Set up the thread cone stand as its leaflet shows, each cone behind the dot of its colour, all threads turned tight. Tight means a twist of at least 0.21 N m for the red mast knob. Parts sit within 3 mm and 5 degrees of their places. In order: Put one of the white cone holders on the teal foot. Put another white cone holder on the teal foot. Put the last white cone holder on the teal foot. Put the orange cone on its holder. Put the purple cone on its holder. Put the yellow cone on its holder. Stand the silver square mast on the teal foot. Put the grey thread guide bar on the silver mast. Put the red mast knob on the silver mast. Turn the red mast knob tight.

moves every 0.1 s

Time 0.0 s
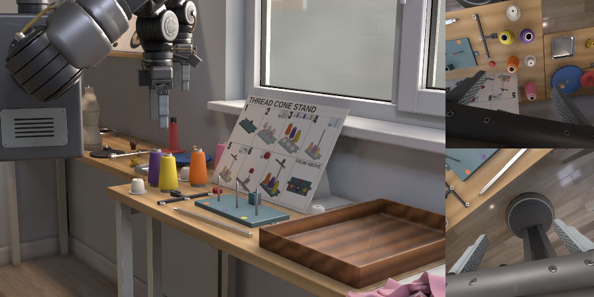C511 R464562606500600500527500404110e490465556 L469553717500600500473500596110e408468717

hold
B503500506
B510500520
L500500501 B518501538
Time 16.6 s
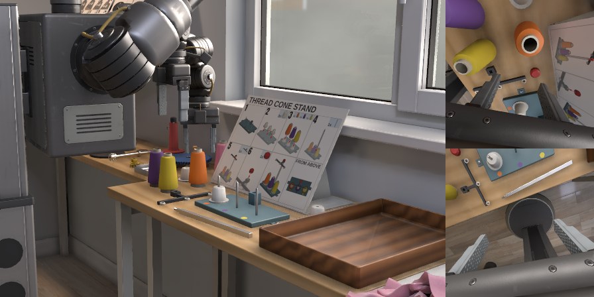C511 R470562629500600500549500413110e507465586 L483597702502599490599500512064e429505731

L481485551504500501500
L481490551504500501500
L482501548503500501500
L485516542504499501500
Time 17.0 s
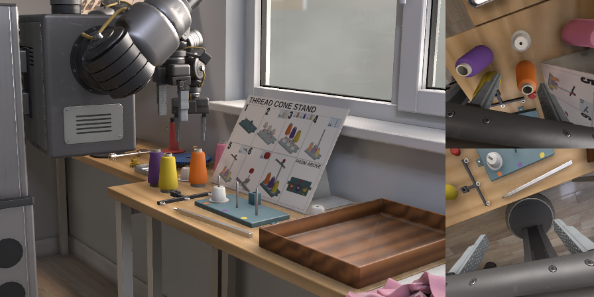C511 R470562629500600500549500413110e507465586 L475594723501600494599500512064e418502735

L489532531504499501500
L493539519504500501500e502518503
L497534509e506516501
L500521503e505509500
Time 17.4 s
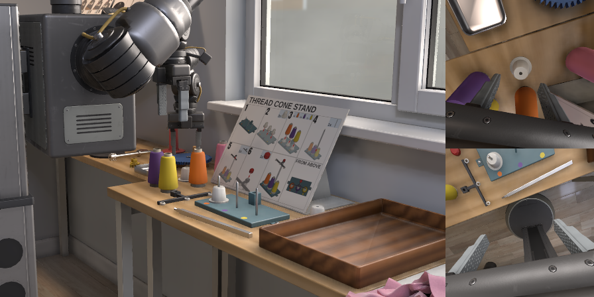C511 R470562630500600500549500413110e507465586 L471608733499600499599501513064e418509736

L500509500501500499500e502505500
hold
hold
hold
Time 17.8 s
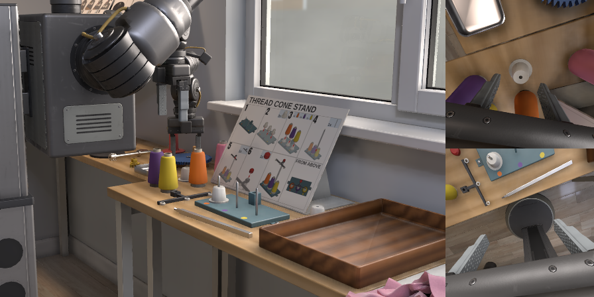C511 R470562629500600500549500413110e507465587 L471610733500600500599500513064e418511736

L500499499500500500488
hold
L500500500
hold
hold
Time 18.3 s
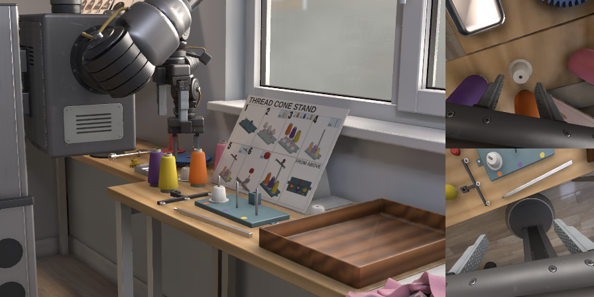C511 R470562629500600500549500413110e507465587 L471610733500600500599500513052e418511736

L501506499
L502515499
L502525500
L501531500e504525501
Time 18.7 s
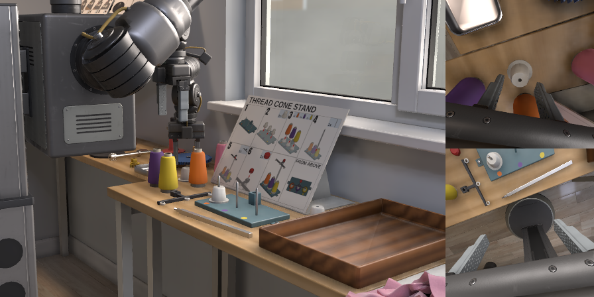C511 R470562629500600500549500413110e507465586 L472615733500600500599500513052e420514736

L500528500e503526500
L500520500
L500510500
hold
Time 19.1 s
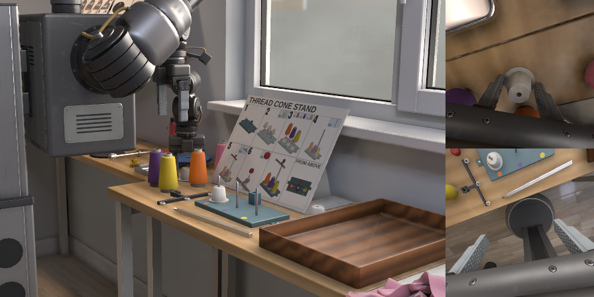C511 R470562630500600500549500413110e507465587 L472625733500600499599500513052e421522736

hold
L500500500500500500460
L500500500500500500460
L500500500500500500460
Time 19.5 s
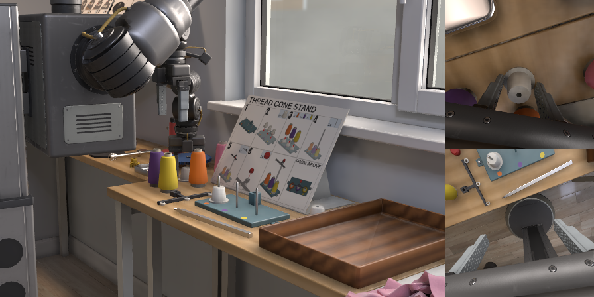C511 R470562629500600500549500413110e507465587 L472625733500600499599500513049e421522736

L500500499500500500460
L500500500500500500490
L500500500500500500490
L500499500500500500490
L500493499
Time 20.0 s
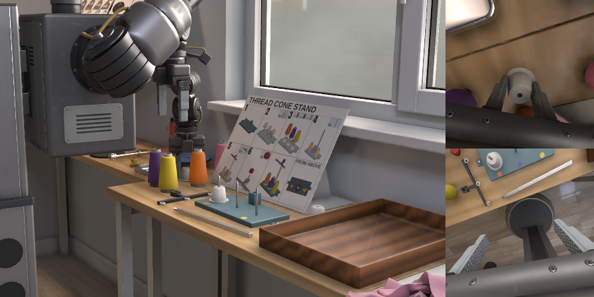C511 R470562629500600500549500413110e507465587 L472625733500600499599500513037e421522736

L500484499
L501468498
L502454497
L504446492e496468498
